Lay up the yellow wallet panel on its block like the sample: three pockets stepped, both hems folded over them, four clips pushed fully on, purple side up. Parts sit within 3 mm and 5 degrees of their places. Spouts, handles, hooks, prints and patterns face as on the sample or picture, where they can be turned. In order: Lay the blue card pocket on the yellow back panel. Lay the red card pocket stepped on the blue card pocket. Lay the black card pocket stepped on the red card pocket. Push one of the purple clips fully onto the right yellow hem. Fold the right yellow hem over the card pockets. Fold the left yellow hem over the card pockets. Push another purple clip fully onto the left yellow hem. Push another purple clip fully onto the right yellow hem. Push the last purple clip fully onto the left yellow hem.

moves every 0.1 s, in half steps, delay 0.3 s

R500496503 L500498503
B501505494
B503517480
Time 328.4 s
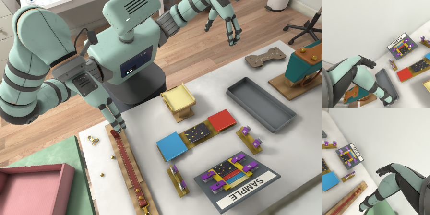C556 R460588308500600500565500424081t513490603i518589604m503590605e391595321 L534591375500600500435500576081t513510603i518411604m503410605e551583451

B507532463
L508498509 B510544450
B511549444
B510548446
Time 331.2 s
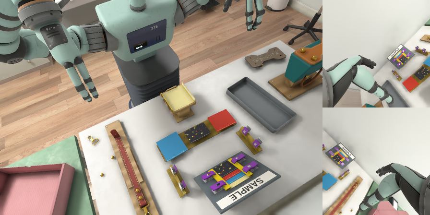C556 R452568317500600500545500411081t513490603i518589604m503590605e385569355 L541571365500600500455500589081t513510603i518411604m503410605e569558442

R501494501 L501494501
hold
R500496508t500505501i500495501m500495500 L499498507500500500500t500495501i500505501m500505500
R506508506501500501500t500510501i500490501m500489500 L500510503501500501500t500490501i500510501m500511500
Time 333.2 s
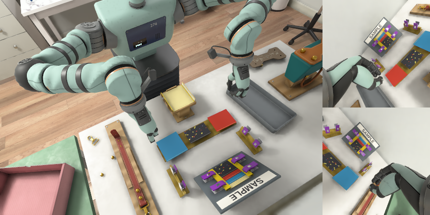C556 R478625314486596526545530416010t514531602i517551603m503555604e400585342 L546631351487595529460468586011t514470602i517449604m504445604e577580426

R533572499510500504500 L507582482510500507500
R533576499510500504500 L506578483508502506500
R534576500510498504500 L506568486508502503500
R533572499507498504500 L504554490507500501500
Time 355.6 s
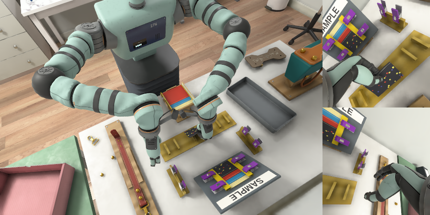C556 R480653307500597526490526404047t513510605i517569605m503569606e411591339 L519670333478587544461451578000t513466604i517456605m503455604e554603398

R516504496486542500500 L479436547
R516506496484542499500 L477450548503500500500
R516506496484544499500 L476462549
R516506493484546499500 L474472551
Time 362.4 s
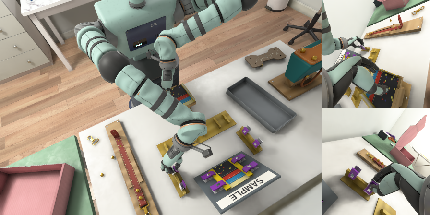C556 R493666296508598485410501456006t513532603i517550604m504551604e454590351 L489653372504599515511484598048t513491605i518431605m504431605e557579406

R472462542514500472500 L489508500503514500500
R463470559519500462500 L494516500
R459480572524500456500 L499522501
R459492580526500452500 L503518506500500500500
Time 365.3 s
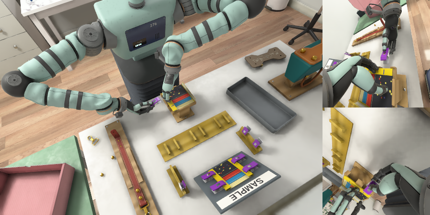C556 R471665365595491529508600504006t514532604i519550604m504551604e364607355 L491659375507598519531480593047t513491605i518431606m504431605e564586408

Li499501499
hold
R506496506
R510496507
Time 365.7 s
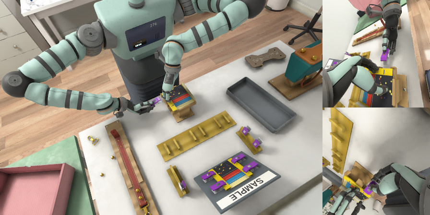C556 R471665366595491529508600504006t514532604i519550604m504551604e365607355 L491659375507598519531480593047t513491605i518431606m504431605e564586408

R516496510497502500500
R520498514 Li501499501m499500501
R521496516
R521496513 Lm499499501
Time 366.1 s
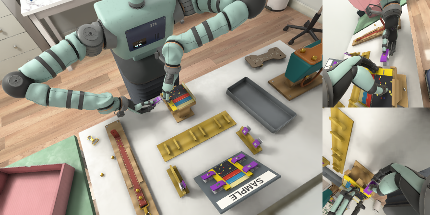C556 R473665367596491528508600503006t514532604i519550604m504551604e367606353 L491659375507598519531480593046t513491605i517432605m504431605e564586408

R518496513 Li501499500
R516496510 Lm500499500
R510494507 Li501498500
R506496506 Li500498500
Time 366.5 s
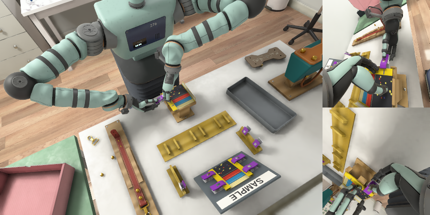C556 R477665369596492528508600503006t514532604i519550604m504551604e375602348 L492659375507598519531480593046t513491605i518432606m503431605e564586408

hold
Lm500498500
R501496501
hold
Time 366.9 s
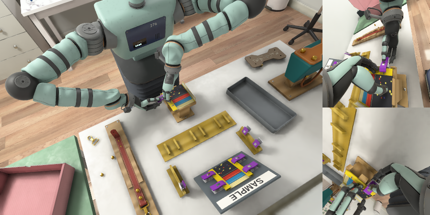C556 R479665370596492528508600503006t514532604i519550604m504551604e377601347 L492659375507598519531480593047t513491605i518432605m503431605e564586408

Rt502514494i499490496m500495498
R500496503t501505498i499497499m500498499
Rt500499500i500501500m500501500 Li500498500
R501496504t500499500m500502500
Rt500499500i500501500m500502500
R501496501t500501499i500501499m500502499 Li501497500
R501496501t500495500i500504500m500505500
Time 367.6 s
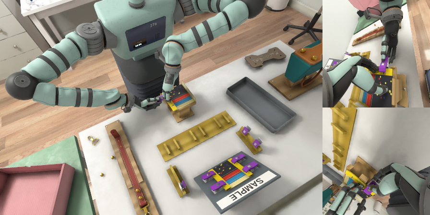C556 R479664370596492528508600502009t514530604i518551605m504552605e377601347 L492659375507598519531480593047t513491605i518431605m503431605e564586408

Rt499487500i500512500m500511500 L500494503
R500496503t499479500i499518500m500515501 L501488501
R496496501t499484499i499512500m499511500 L504480499500494500500i499500500m500501501
R490496499t500492500m499506500 L507474499500488500500i499502500m500501500
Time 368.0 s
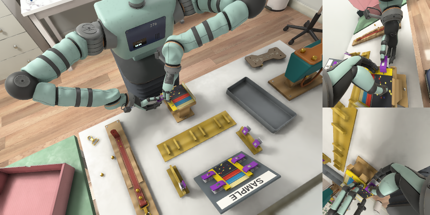C556 R479664370596492528508600502016t514526604i519555605m504555604e377601347 L491659375507598519531480593048t513491605i518431605m503430605e564586408

R484494493497498500500t500499500 L516474496499478499500
R480490489494494500500 L526480489497466500500
R482484487487486501500 L534488486497456500500
R486476486480478500500 L540494483496450499500
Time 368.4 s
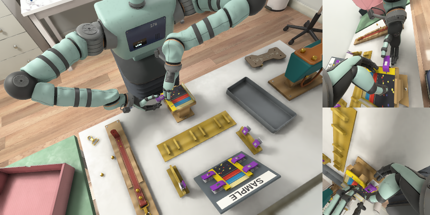C556 R477664369596492528508600503048t513509604i518569605m504569605e375601348 L492656374506598520527480594048t513491605i518429605m503430606e563583409

R493466484472470500500 L541498482493446499500
R500458483466464500500 L541498482493446499500
R506454486463460500500 L541498482494446500500
R507454487463460500500 L542498483496446499500
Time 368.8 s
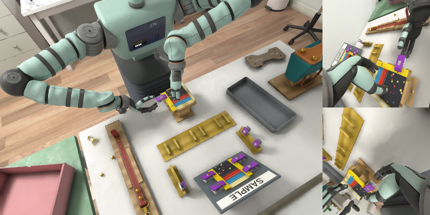C556 R473661366592495538508600494047t513509604i518569605m503569605e367603353 L499653371500598518496482598047t513491605i518431605m503431605e563578412

R511460492463460500500 L542498483494446497500
R517466497462460501500 L541496482493444499500
R527474504462460501500 L541498482494444500500
R534480511463460500500 L541498482496446499500
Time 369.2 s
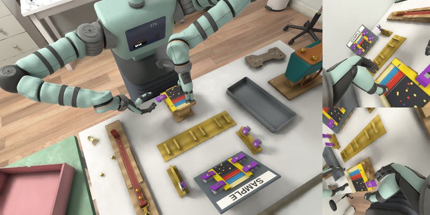C556 R473653363577509563513595470047t513509604i518569605m503569605e368599354 L508653366494599513456485589047t513491605i518431605m503431605e561574412

R537486517463460500500 L542498483496446499500
R540490523463460500500 L541498482494446500500
R542492526462460501500 L541500482493448499500
R542492526462460501500 L544500482494452497500
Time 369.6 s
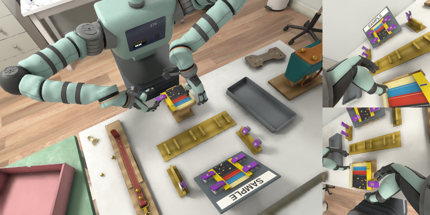C556 R478648364552533579527581448047t513510604i518569605m503569605e378597347 L518653360490599505420489559047t513491605i518431605m503431605e556570411

R542492526463460500500e572482479 L548502480494456500500
R542492526463460500500 L552504476494458500500
R542492526463460500500 L558506473494462500500
R541492527463460500500 L561506471493464499500
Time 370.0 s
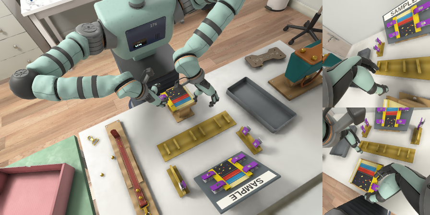C556 R486647368529554579542567439047t513510604i518569605m503569605e389595342 L526654356490599498404491528047t513491605i518431605m503431605e553569409

R539494528462460498500 L568506469492462500500
R539498528462462498500 L572508465492460500500e499522487
R537502528462462501500 L571508466492462497500e492526480
R532506530462460501500 L565506469492466497500e490528479
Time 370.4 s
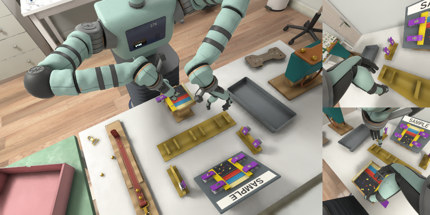C556 R494647373506575566561550439047t513510604i518569605m503569605e405590340 L539656349491599491400491498047t513491605i518431605m503431605e553572408

R531512531463460500500 L554506475493472499500e493528482
R531514531463462500500 L541504479494478500500e497528483
R528512528466464500500 L530500485496484499500
R521510524473470501500 L520500492496490499500
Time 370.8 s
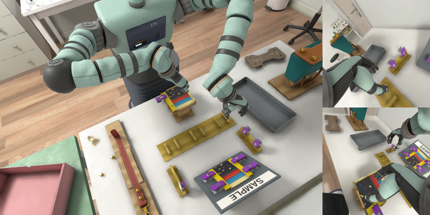C556 R502648378489591541579533448047t513510604i518569605m503569605e422587341 L555658341496598483405491470047t513491605i518431605m503431605e552576405

R514506517480478500500 L508496497
R508504511487486499500
R503500508 L497498503500500500500
hold
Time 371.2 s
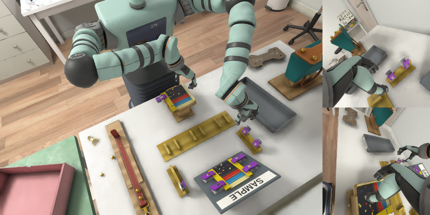C556 R508652382481597513591523464047t513510604i518569605m503569605e436585344 L562659337498598480410490458047t513491605i518431605m503431605e552581403

hold
hold
hold
hold
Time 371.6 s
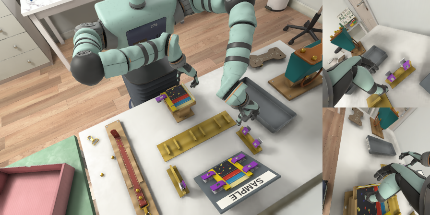C556 R509653384481598506593520469047t513510604i518569605m503569605e439585345 L563659337498598479410489458047t513491605i518431605m503431605e552581403

R496498501
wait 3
R499504501 L501502499t500496500i500505500m500505500
R499512501 L504506493
R497520500 L506514486t500495500i500505500m500505500
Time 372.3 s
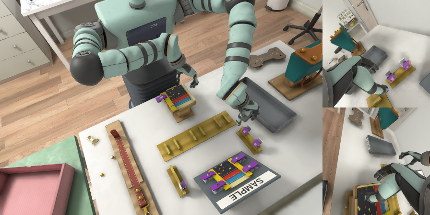C556 R509653384481598506593520469047t513510604i518569605m503569605e438585344 L563659337498598479410489458047t513491605i518431605m503431605e552581403

R496522499 L507520482t500496500i500505500m500505500
R487514496 L507524484t500496500i500505500m500505500
R482504493 L504522490t500496500i500505500m500505500
R479498493 L501516496t500495500i500505500m500505500
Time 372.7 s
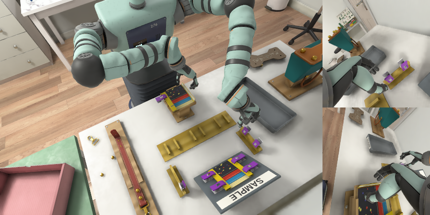C556 R509657383481598506593520469047t513510604i518569605m503569605e439588344 L564662334498598480410489458038t513487605i517436605m503436605e551586400

R477498494 L501510499t500495500i500505500m500505500
R480500494 Lt500495500i500505500m500505500
R486504494 Lt500495500i500505500m500505500
R490504496 Lt500495500i500505500m500505500
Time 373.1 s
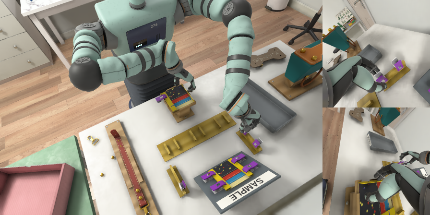C556 R505658382481598506593520469048t513510604i518569605m503570605e434589342 L565667332498598480410489458028t513482605i517442605m503442605e550590398

Lt500495500i500501500m500501500
R497500500 Lt500494500
R499500501 Lt500494500
Lt500494500
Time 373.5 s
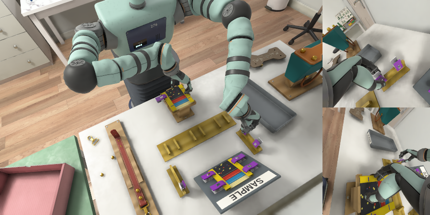C556 R502659380481598506593520469047t513510604i518569605m503570605e432590341 L565668332498598480410489458018t513477605i517446606m503446606e550590398

Lt500496499i500504499m500503499
Ri500500501 Lt501488496i500510497m500506498
Lt502481492i500515495m500509497
Rm500500501 Lt502478490i499516494m501509496
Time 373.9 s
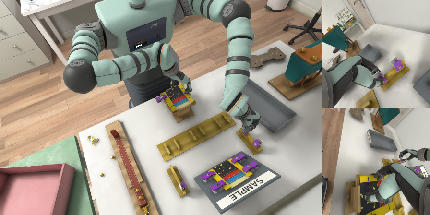C556 R502659380481598506593520469047t513510604i518569605m503569605e432590341 L565668332498598479410489458014t513472605i517445606m503445606e550590398

Lt502479490i499516494m501509496
L499490501t502481492
L497482503
Ri499500500 L496470507499498504500
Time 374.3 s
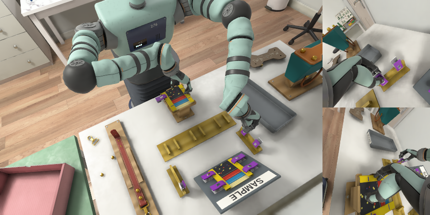C556 R502659380481598506593520469047t513509604i518569606m503569605e432590341 L565668332498598479410489458006t513468604i518449605m503448605e550590398

Rm500500499 L493464516496498510500
L489460531491500517500
L481460547487500527500
L473468564481500538500
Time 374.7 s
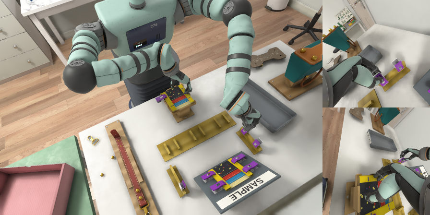C556 R502659380481598506593520469047t513509604i518569606m503569606e432590341 L565664332497598479410488457006t513468604i518450605m504449604e551588399

Ri500500499 L466482573477500545500
L460494579476500549500
L456502583476500552500e579504599
Rm500500501 L454506582477502551500
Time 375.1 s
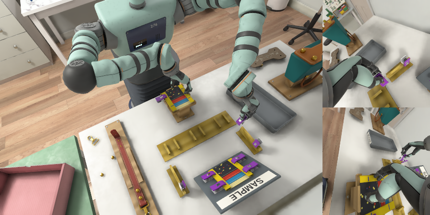C556 R502659380481598506593520469047t513509604i518569606m503569605e432590341 L560657341479593469415467460006t513468604i518450605m504449604e563577412

L456508578477502548500
L457512573479500547500
L459512569480500545500
Rm500501500 L457514565480502542500
